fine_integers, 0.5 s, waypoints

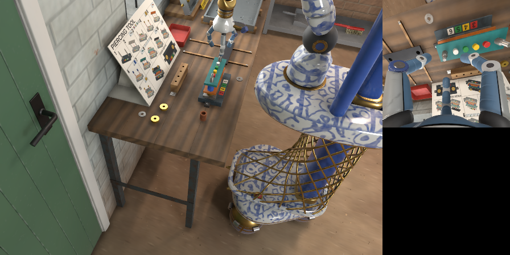R 408 -106 939, -1 0 -100, 69 72 -1, 65, tips 0 -41 147, 35 20 147, -35 20 146. Base. Camera 231 1048 1745, 15 -64 -75, -96 -29 5
40800,-10603,93890,-11755,-29094,70,6493,0,-4131,14669,3469,1989,14662,-3464,2020,14627,0,0,0

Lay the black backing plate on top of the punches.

41726,-23790,93594,-17820,-25846,-119,8343,0,-4968,14662,4283,2536,14656,-4295,2522,14622,4,-4,0
